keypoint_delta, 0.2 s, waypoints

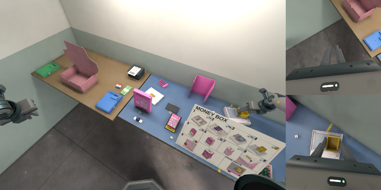R 721 791 494, 4 94 34, 99 0 -10, 62. L -549 564 330, -30 87 40, 80 0 60, 20. Base. Camera 855, 0 77 63, 100 0 0

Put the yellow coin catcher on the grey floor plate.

R497486500495499502504499500 L500500500 B500500500
